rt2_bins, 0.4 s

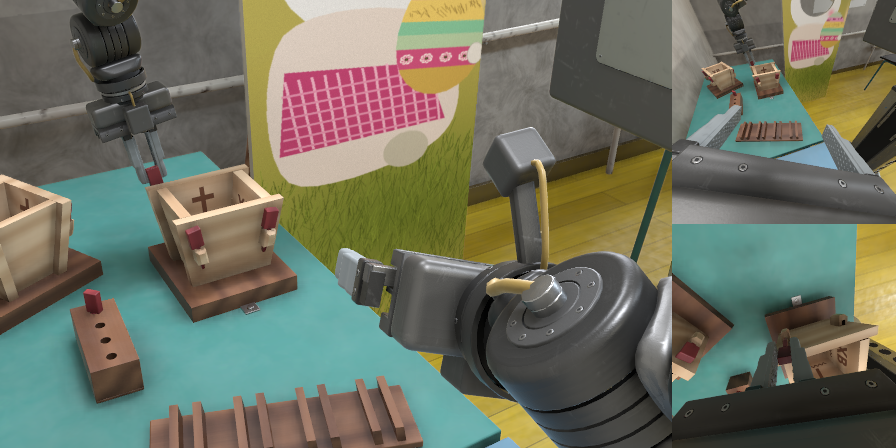R 540 -540 155, -16 4 -99, -98 -8 16, 18. L 479 130 340, -19 -91 -38, -92 30 -25, 110. Base. Camera 718 487 617, -37 -79 -48, -90 43 0

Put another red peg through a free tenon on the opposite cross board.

0 124 132 109 128 128 128 255 128 128 128 128 128 128 0 128 128 128
